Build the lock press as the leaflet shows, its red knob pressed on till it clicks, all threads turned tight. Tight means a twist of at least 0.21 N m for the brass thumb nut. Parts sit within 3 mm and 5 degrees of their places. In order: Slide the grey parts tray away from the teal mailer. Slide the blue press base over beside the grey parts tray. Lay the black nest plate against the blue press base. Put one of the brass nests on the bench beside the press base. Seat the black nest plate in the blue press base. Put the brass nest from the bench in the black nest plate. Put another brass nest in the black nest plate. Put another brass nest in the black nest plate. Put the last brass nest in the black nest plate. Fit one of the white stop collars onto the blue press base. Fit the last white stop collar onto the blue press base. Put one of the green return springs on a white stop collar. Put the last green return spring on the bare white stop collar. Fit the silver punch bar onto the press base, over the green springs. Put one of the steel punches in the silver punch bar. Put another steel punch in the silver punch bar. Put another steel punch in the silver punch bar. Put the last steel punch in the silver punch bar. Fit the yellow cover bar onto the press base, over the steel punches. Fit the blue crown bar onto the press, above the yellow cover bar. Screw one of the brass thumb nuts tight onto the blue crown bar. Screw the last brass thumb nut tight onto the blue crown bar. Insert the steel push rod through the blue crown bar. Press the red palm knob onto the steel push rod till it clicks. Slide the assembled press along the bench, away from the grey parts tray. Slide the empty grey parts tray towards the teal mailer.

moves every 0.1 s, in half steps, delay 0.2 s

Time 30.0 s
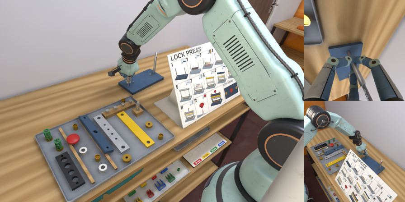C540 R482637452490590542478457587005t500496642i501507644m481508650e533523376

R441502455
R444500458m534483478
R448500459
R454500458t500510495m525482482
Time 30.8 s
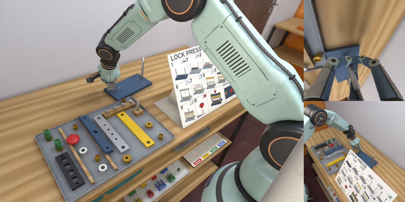C540 R464637439489590541478457588000t500496642i501506644m490506646e524525370

Rt500507495i487488488m521488486
Rt500501499i494492495m513492493
Rt500494502i502497500m505497498
Ri503499501m504498499
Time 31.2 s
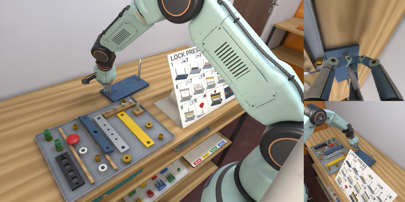C540 R463637437488590541477457588000t500495642i502506644m490505646e524525369

hold
Rt500501500i497497498m510494495
Rt500509495i488492491m520488488
Rt500515491i481488485m527484481
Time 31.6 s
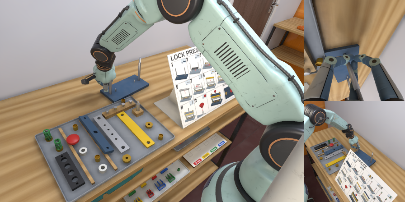C540 R462637437488590541477457588005t500490644i504504645m487507647e524525369

Rt500511494i487491490m522487486
Rt500503499i496496497m512493494
Rt500495502i504501502m504498499
Rm504498499
Rm505497498
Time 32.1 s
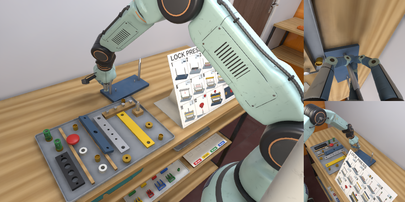C540 R463637437488590541477457588000t500493643i502504643m490505646e524525369

Rt500503499i497497498m511493495
Rt500511495i488492491m520488488
Rt500516491i482488485m527484481
Rt500510494i487491490m522487486
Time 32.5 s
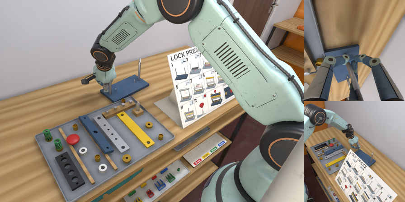C540 R462637437488590541477457588003t500491644i503504644m488507647e524525369

Rt500502498i496496497m512493493
Rt500495502i504501502m503498499
hold
Ri503501502
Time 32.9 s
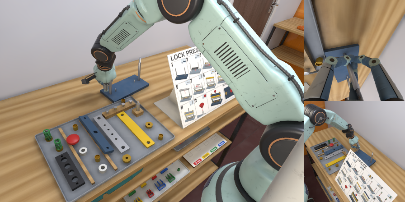C540 R462637437488590541477457588001t500491644i502504643m489506646e524525369

Rt500503499i497497499m511493495
Rt500511495i488492492m520488488
Rt500516491i482488485m526485482
Rt500511494i487492490m521488486
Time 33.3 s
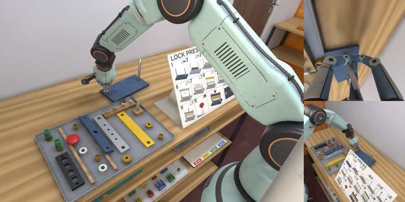C540 R462637437488590541477457588001t500491644i502503643m489506646e524525369

Rt500503499i496496497m512493494
Rt500496502i504501502m503498499
Rt500496501i504501502
hold
Rt500503498i497497498m511493495
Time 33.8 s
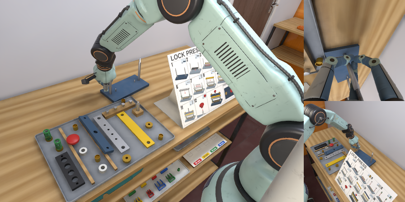C540 R462637437488590541477457588004t500490645i504505644m488507647e523525369

Rt500507497i492495495m515491492
Rt500502499i498498498m510494495
Rt500491502i510505502m498501499
Rt500484502i518509503m490505500
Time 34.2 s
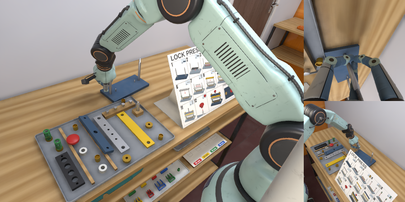C540 R462637437488590541477457588001t500492644i503504643m489506646e524525369

Rt500486502i517509503m490505500
Ri511505502m492504500
Rm495503500
Ri501500500
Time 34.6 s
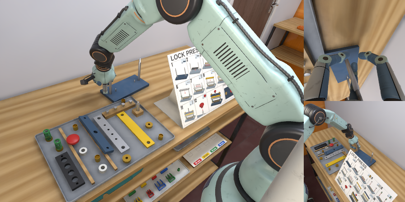C540 R462637436489590541477457587032t500476646i520512646m479512646e523525369

R500502500499500499500t500501500m501500500
hold
hold
hold
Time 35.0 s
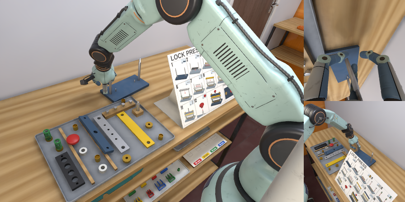C540 R462637436489591541477458588033t500476646i521512647m478513646e523526369

R513500501
R524500500
R530500500
R527500500
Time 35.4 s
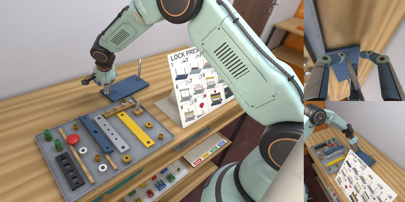C540 R464637436489591541477458588032t500476646i521512646m479513646e524524369

R516500501
hold
hold
Rt500505500i495497500m504497500
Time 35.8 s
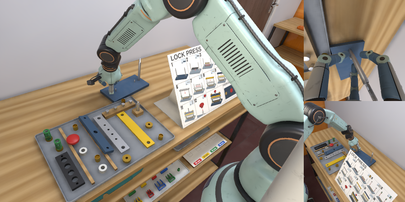C540 R468637436489591541477458588032t500476646i521512646m479513646e526522369

Rt500511500i490494500m510494500
Rm510494500
Rt500503499i495497498m505497498
Rt500510494i485491490m515491490
Rt500518489i476486482m525485481
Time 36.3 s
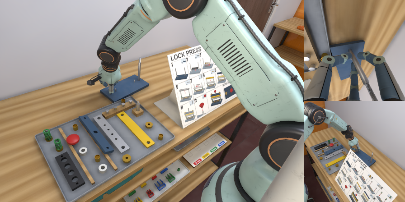C540 R468637436489591541477458588014t500486646i512507647m486508647e526522369

Rt500522487i473484478m530483476
Rt500519487i472485476m532483473
Rt500518488i473486477
R493498499
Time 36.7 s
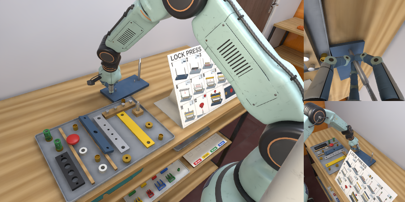C540 R468637437489591541477458588005t500493642i508503643m487507645e526523369

R487498499i473487477
R483498501m533483473
R480498501
R475498501i475488479m533484474
R475498501
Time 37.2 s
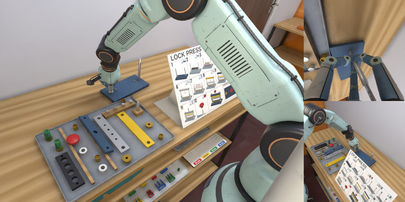C540 R467637437490591541477458588004t500492642i506503642m486506645e525524369

R475498501i477490481m535485473
R476498500
hold
R484498499
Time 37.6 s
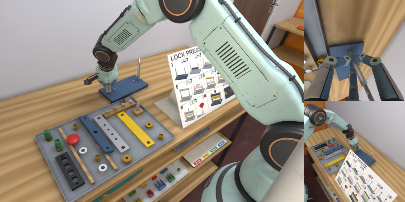C540 R465637437490591541477458588004t500493642i505503642m484505646e524525369

Rt499517489m537486472
hold
hold
hold
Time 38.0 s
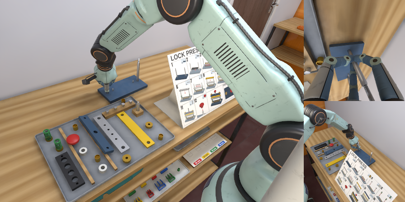C540 R463637437490591541477458588005t500493642i505503643m484506646e523526369

Rt499516489i477490481m537487472
Rt499516489
Rt499516490
Rt499516490
Rt499512493i482492487m530489481
Rt500504498i493497496m511496495
Rt500499500i501500500m499500500
Rt500497500i503502500m498501500
Rt500495500i504502500m498503500
Rt500483502i516509502m491509499
Rt500482503i517510503m491511499
Rt500486503i515508503m493509500
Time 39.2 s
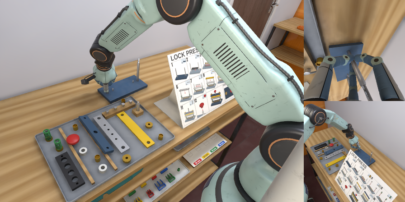C540 R462637437490591541477458588015t500488643i508505643m478508647e523526369

Rt500493502i508505502m499503501
Ri504502501
Rm502498500
Rt500499500i502501500m502499500
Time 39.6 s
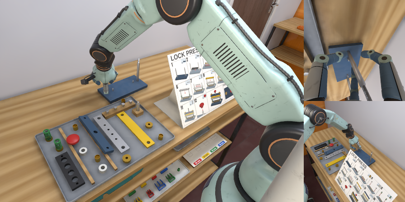C540 R462637437489591541477458588046t500470646i525515646m471517647e523526369

Rt500499500
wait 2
R500482500t500488500i510506500m490506500
R500460500t500483500i514508500m486508500
R500436500m487507500
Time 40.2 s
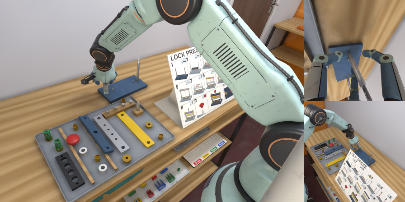C540 R462636437489591541477458588051t500467647i529517646m471517647e524525369

R501420499i507504500
R501408493500496497500
R498406485498492496500
R496424469497482492500
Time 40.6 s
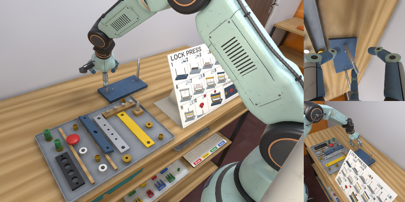C540 R462619436489591541476458587079t500453646i541524646m459523647e528516365

R495444452496472486500
R494474432496462480500
R491500417493452478500
R491520411493448478500
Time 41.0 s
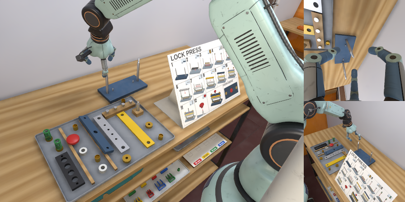C540 R461606426490592537454463581079t500453646i541524646m459524647e532509358

R492532410492446479500
R492538407492444479500
R492540407490444481500
R491538408490446481500
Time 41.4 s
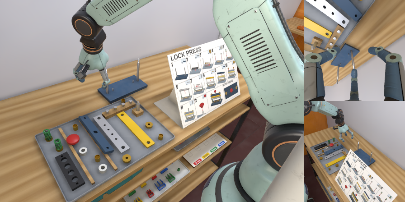C540 R459612406492596528421477556079t500452646i541524646m459524647e530507352

R492538410491446483500
R491540408489444485500
R491538408489444485500
R491538408489442488500
